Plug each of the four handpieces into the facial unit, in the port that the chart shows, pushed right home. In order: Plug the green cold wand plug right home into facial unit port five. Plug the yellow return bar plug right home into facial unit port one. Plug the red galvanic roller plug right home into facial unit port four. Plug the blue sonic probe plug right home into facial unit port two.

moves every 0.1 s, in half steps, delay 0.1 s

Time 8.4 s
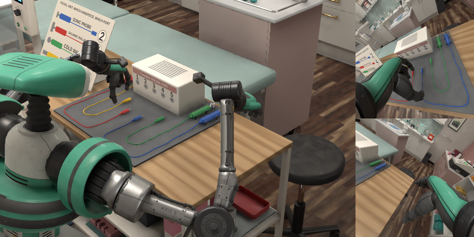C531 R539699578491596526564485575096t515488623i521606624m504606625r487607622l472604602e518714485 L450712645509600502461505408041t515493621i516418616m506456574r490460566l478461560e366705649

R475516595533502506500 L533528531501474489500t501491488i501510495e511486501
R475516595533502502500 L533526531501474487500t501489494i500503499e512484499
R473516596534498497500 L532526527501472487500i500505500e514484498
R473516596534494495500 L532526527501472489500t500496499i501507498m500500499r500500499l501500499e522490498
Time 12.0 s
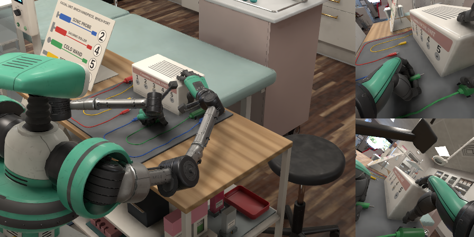C531 R503734681472569567473427563096t515488623i521608623m504609625r487607621l472604602e497730558 L479756669536588532567500425007t518469605i518437606m507457573r490460566l479461559e396719638

Ri500496501m500496501 Lt498506503i499495503
Ri500495502m500495501 L501512502i499494503m499500502
Rm500494501 Lt498505503
R501512502i500494503m501493502r500498501 Lt498503502i499499502
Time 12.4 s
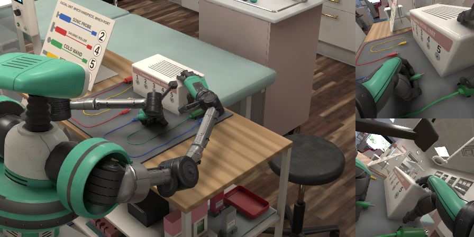C531 R502734681472568568473427563096t515488623i521609623m504610624r487608621l472604602e496730558 L479756669536588532567500425010t518471605i518435607m506457574r490460566l479461560e396719638

R501516502 L501510502t499499501i500503501m500499500
R501520502i500493503m501492502 L501508502t499498501i500504501
R501524502 Lt499497501i500504501
R499526502i500491503m501490502 Lt499496500i500505500
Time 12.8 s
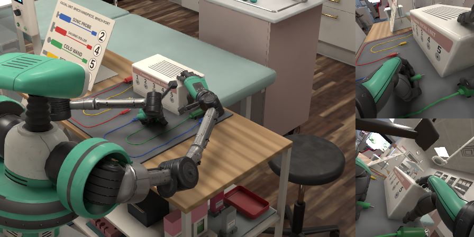C531 R502734681472568568474426562096t515488623i521609623m504610625r487608622l472604602e496731557 L479755669535588532567500425009t518471606i518436608m506456574r490460566l479461560e396718638

R499526502r500497500 Lt499496500i500505500
Ri501490503m501489502 L502510501t499496500i501506500
Rm501488502
Ri501489504m501487502r501497501 Lt499497500i501506500
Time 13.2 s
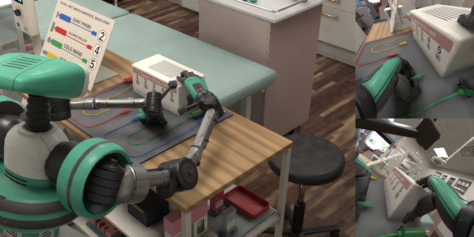C531 R502734681472567569474426562096t515488623i521608623m504610625r487608621l472604602e496731557 L478755669535588532567500425005t518468607i518440608m506456574r490460566l479461560e396718638

Rm501487502r501497501 Lt499497500i500506500
R501526502i501489504m501486502 L501506504t499501499i500502499
Ri501488504r501496501 L502504501t500496497i501505496m500500498r500500498l500500498
Rm501485502 L502502501t501492495i502508494m500500497r500500497l501500497
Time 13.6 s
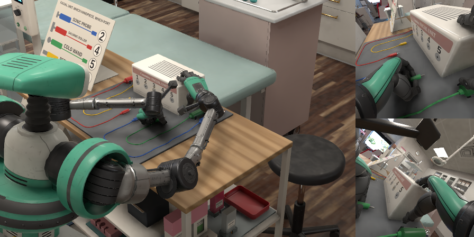C531 R502734681472567569474426562096t515488623i521608623m504609625r488607621l472604602e496732557 L478755669535588532567500425003t518468606i519443608m506456574r490460566l479461560e396718638

Ri501487504 Lt501490495i502509495m500500497
Rm501484502 Lt500493497i501507497m500500497r500500497l501499497
Ri501486504 Lt500497499i500504499m500500497r500500497
Rm501483502r500496502 Lm500500497l500500498
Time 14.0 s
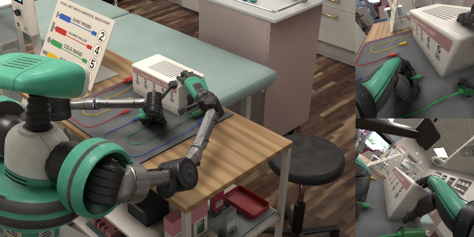C531 R502734681472567569474426562096t515488623i521608623m504609624r488607621l472604602e496732557 L479755669535588532567500425001t518466605i519443607m506456570r490460562l479460556e396718638

Ri501485504 Lm500500497r500500497l500500498
Rm501482502 Lm500500497l500500498
Ri501485504
Ri501485504 Li501505497m500500497r500499498l500499498
Ri501484504m501482502 L503504503
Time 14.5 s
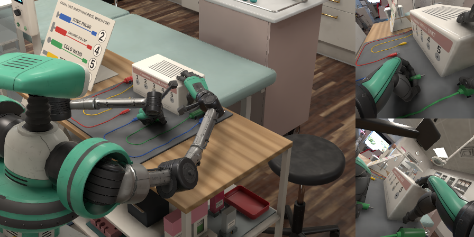C531 R502734681472567569474426561096t515488623i521607624m504608625r488607622l472604602e496731557 L479755669535588532567500425001t518466606i519443608m506456566r490460559l479460553e396718638

Rr500497500
Rm501481502 Lm500499498r499499499l500499499
Ri500484504r500498500
hold
L502498501r500498499
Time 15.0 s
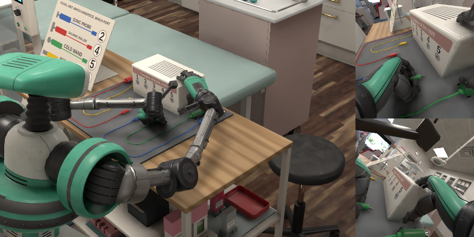C531 R502734681472567569474425561096t515488623i521607624m504607625r488606622l472604602e496731557 L479756669535588532567500425002t518466606i519443608m506455563r490459557l478458551e396718638

Rm501481502 L502490501
Ri501483504r500499501 L503478503
L503464505
L505458511
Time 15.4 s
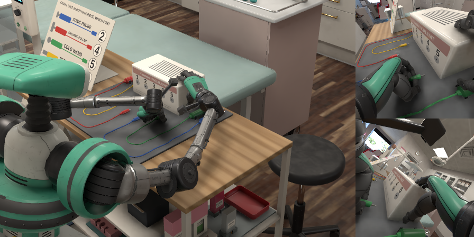C531 R502734681472567569474425561096t515488623i521606624m504607625r487606622l472604602e496731557 L479752669535588532567500425002t518466606i519443608m506455562r490457556l478458551e396718638

Ri501484504m501481502r500499500 L509460518500498500500
Ri501485504 L509468520
Rm501480502 L508480516
L505488511
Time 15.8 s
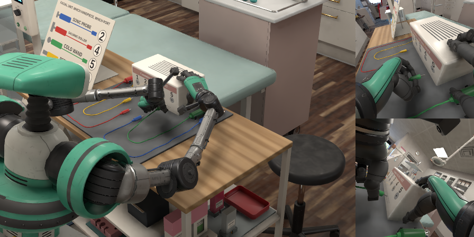C531 R502734681472567569474425561096t515488623i521607624m504607625r487606622l472604602e496731557 L480744673535588532567500426002t518466606i519443608m506455562r490457556l478458551e398714638

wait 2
Ri500485504r500499500
Rr501500500
Rr501500500
Rm501479502r500501500
Rr499500500
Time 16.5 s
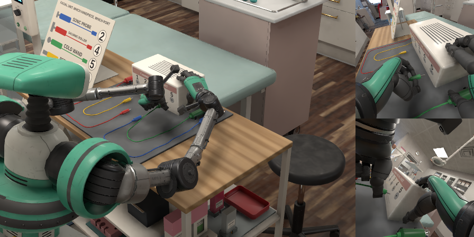C531 R502734681472567569474425561096t515488623i521607624m504607625r487607622l472604602e496731557 L480743673535588532567500426002t518466606i519443608m506455562r490457556l478458551e398713638

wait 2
L509500510500498500500
L517500516502498499500e515488494
L517500518502498499500
Rm501478502 L514500515
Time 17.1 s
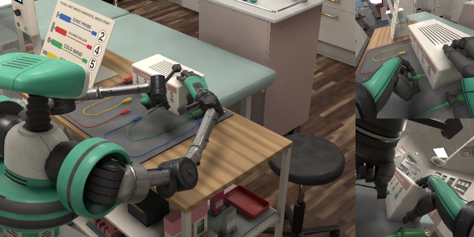C531 R502734681472567569474425561096t515488623i521606624m504607625r487607622l472604602e496731557 L482743675535588533568501427002t518466606i519443608m506455562r490457556l478458551e400712638

L513500511
L513500511
L513502509
L509502510
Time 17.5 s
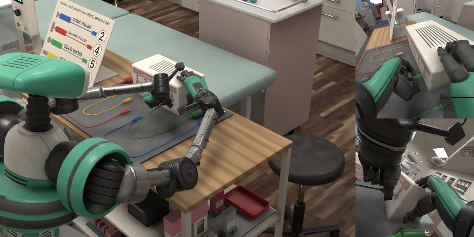C531 R502734681472567569474425561096t515488623i521606624m504607625r487607622l472604602e496731557 L485743678535588533568501427002t518466606i519443608m506455562r490457556l478458551e402710636

L506502507t501496498
L505502505t501495498i500506497
Ri501485504 Lt502494497i501507496
Lt502493497i502508496
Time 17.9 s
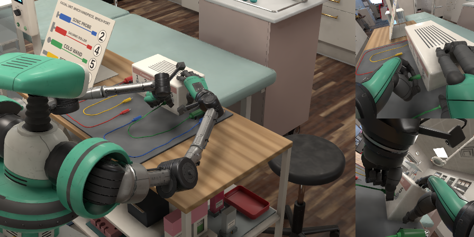C531 R502734681472567569474425561096t515488623i521606624m504607625r487607622l472604602e496731557 L485743678535587534568501427002t518466606i518443608m506455562r490457556l478458551e403710636

Lt502490495i502511494m500500501
Rm502478501 L510504508t502483491i503517489r500500501
L515504510t503480488i504520486
L518502512t503479487i505521486
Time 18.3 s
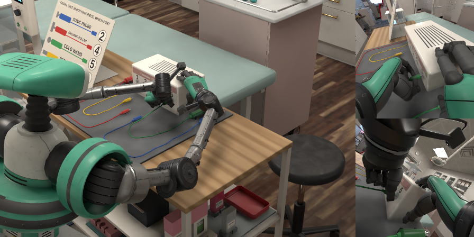C531 R502734681472567569474425561096t515488623i521606624m504607625r487607622l472604602e496731557 L486743679535587534568501427001t518465605i519443607m506455563r490457556l478458551e404710635

L518502512r500500499
L518502512t504479488
Rm502478501 L520502511m500500499
Ri502485503
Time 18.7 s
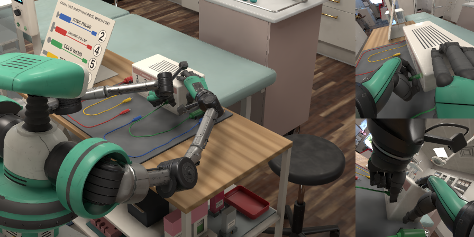C531 R502734681472567569474426562096t515488623i521606624m504606625r487607622l472604602e496731557 L488743680535588534569501427000t517464605i518443608m506455563r490457556l478458551e406709634

L515504509t503480488
hold
hold
L514504507
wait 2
